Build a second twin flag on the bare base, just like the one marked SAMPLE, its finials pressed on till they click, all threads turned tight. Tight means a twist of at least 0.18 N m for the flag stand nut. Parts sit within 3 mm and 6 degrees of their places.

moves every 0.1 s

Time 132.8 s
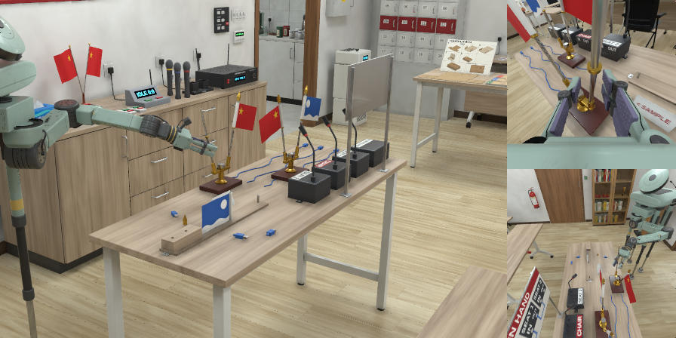C518 R461664830589539523518515403036e321636846

R495498499
R489495497e490494500
R481491495e483491500
R476489493e481490499
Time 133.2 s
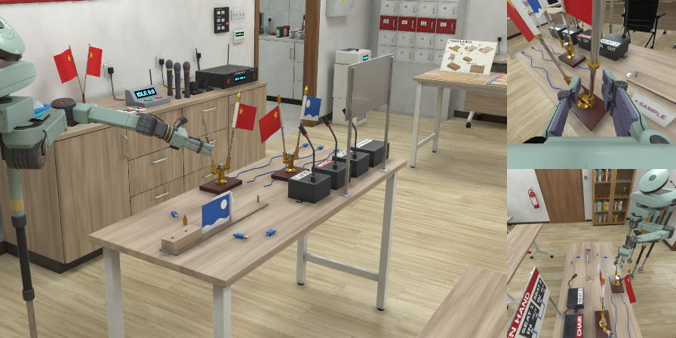C518 R456662828589539523518515403036e317634846

R474488488e479489499
R476488480e485490498
R481489466e496491498
R488492453500499501500e513491498
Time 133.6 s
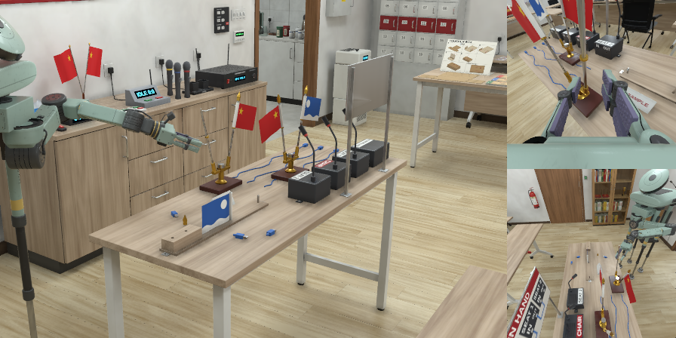C518 R446657819589539523518515403036e310630846

R497496445499497503500e535486494
R505499441498493505500e556479488
R515504444495487511500
R521507447492481515500e594490467
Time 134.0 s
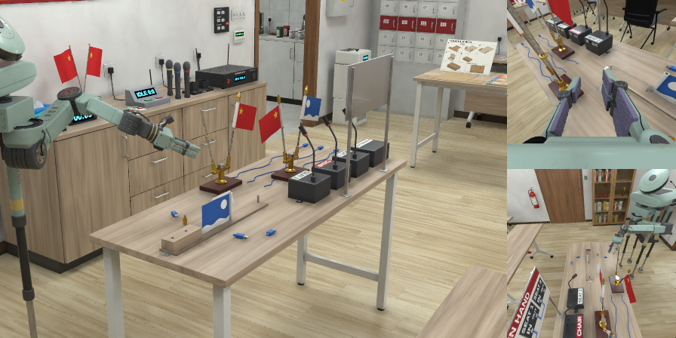C518 R447657796583547531527513405036e332622840

R527511449489478517500e597500456
R530515451487477517500
R531515453486477516500
R531516452485477515500e564503438
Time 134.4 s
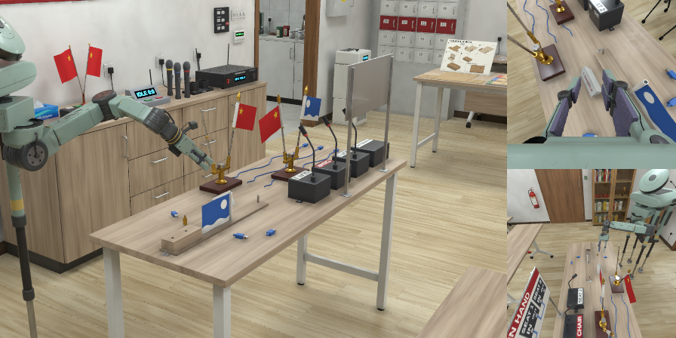C518 R460662775555572543555507417036e369622820

R530517452484477513500e553506438
R529515453484479510500
R526513458486483507500
R522511464490487505500
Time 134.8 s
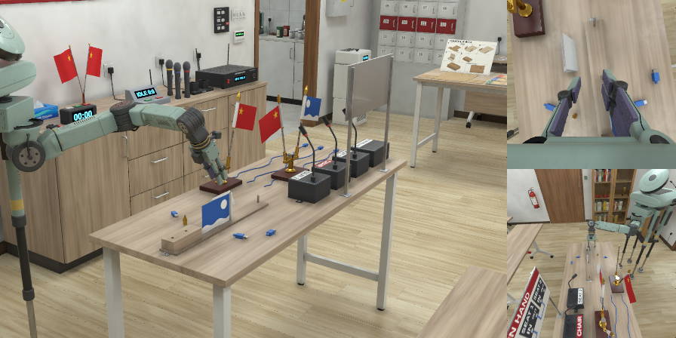C518 R472668756529588538577502437036e389626794

R516508474494493502500
R510505484
R505502494499500499500
hold
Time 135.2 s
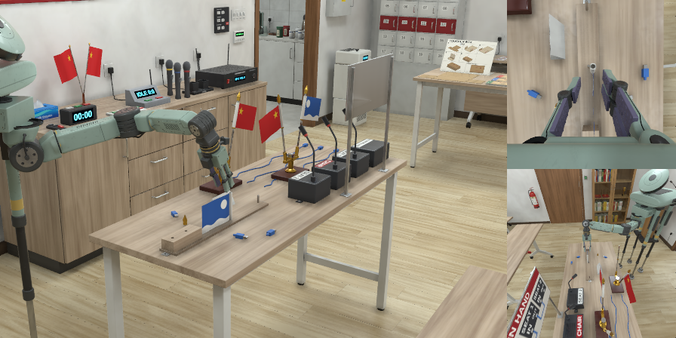C518 R477671747524591535582501442036e394628784

R501500501500500499500
R501500501
hold
hold
hold
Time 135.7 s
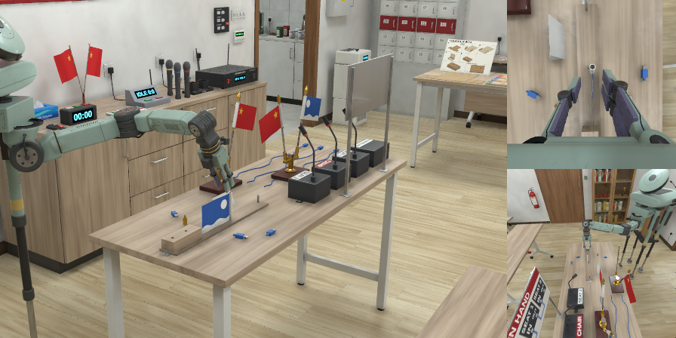C518 R477671748525591535582500442036e393628784

R502504502
R504510504500499500500
R507517507
R508523508
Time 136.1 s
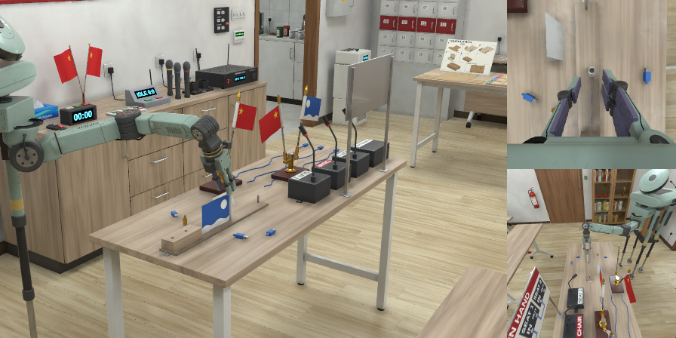C518 R479676750524591535582500443036e394630784

R508527510
R507527511
R507527510
R507525509
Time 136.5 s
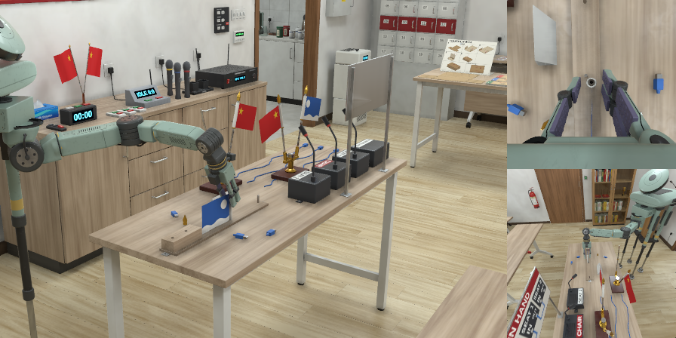C518 R482688754524591535582500443036e394636786

R505519507
R503512505
R501506503
hold
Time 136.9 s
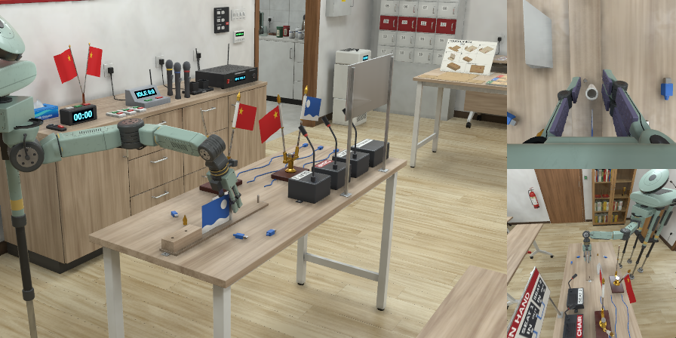C518 R483692756524591535582500443036e395639787

R500500500
hold
R500500500500499500470
hold
R500500500500500500500
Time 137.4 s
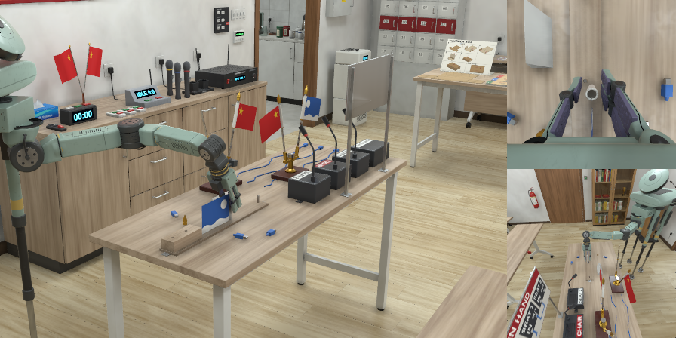C518 R483692756524591535583500444029e395639787

hold
hold
hold
hold
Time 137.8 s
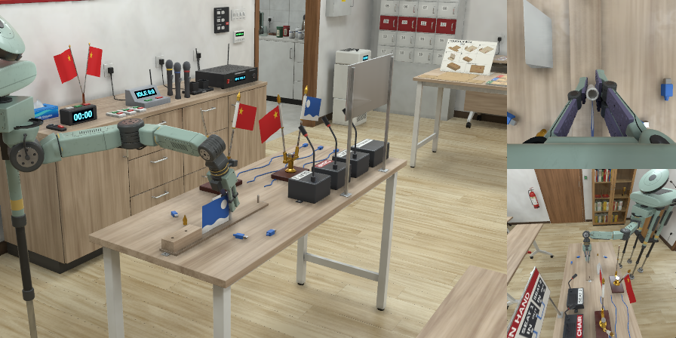C518 R483692756524591535582500443012e395639787

hold
hold
hold
R500494499
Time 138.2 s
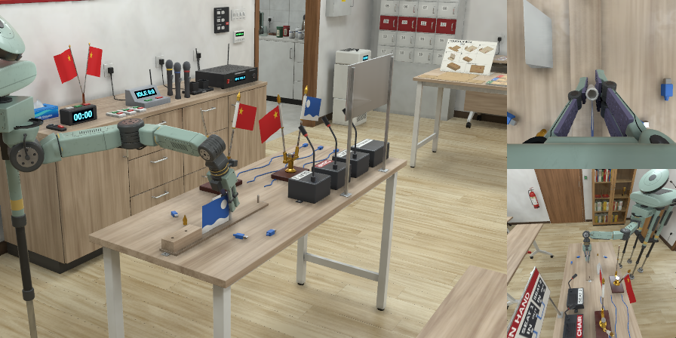C518 R483692756524591535582500443012e395639787

R500487499
R500480500
R500477500
R500474500
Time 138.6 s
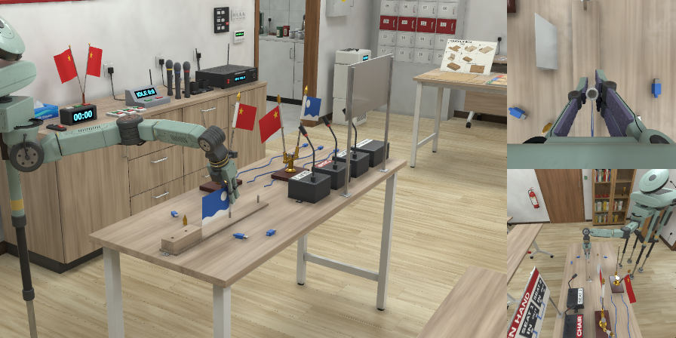C518 R483683756524591535582500443012e394636786

R499473503
R495466511500501500500
R491459519500502500500
R487453527500503500500
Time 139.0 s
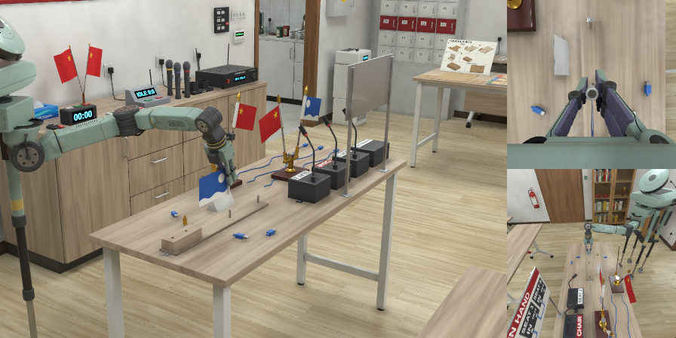C518 R481668762525590534581500441012e392628789

R484453531500505501500
R483454533501505501500
R482453533501505500500
R481455533500505500500
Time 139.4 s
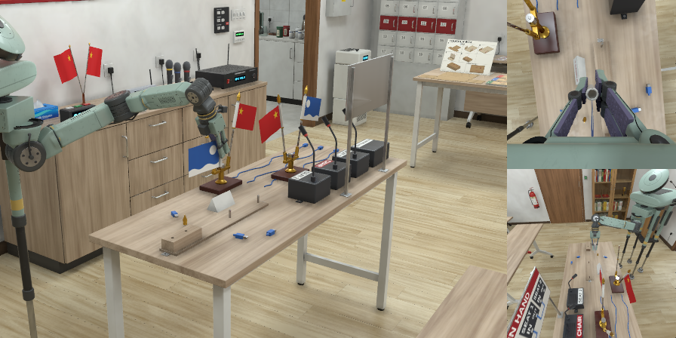C518 R473647776528590533576500435012e383618800

R479456534500505501500e478484522
R478457536500505501500
R477459537501506500500
R478459539501506500500
